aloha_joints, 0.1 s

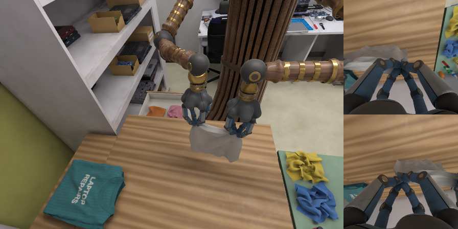R joints 4 53 -72 90 44 -97 5, 631 181 1055, 16 8 -98, 36 92 13, 0, tips 0 -7 177, 16 0 175, 1 13 172, -11 5 177. L joints 75 71 -106 126 55 -87 34, 550 353 1054, 16 8 -98, -93 35 -12, 2, tips 0 8 178, 13 -1 177, 0 -14 174, -14 -3 178. Torso joints 544. Base. Camera 1010 542 1699, -38 -55 -74, -74 66 -11
[1.315, 1.237, -1.859, 2.191, 0.956, -1.512, 0.590, 0.01, 0.000, 0.008, 0.178, 0.013, -0.001, 0.177, 0.000, -0.014, 0.174, -0.014, -0.003, 0.178, 0.077, 0.919, -1.265, 1.577, 0.764, -1.690, 0.089, 0.00, 0.000, -0.007, 0.177, 0.016, 0.000, 0.175, 0.001, 0.013, 0.172, -0.011, 0.005, 0.177, 0.544, 0.000, 0.000, 0.000]

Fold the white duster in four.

[1.315, 1.237, -1.859, 2.191, 0.955, -1.512, 0.590, 0.00, 0.000, -0.019, 0.158, -0.022, 0.000, 0.150, 0.000, 0.014, 0.153, 0.025, 0.000, 0.148, 0.078, 0.919, -1.265, 1.577, 0.764, -1.690, 0.089, 0.00, 0.000, 0.018, 0.158, -0.015, 0.000, 0.152, 0.000, -0.012, 0.154, 0.026, 0.000, 0.148, 0.544, 0.000, 0.000, 0.000]
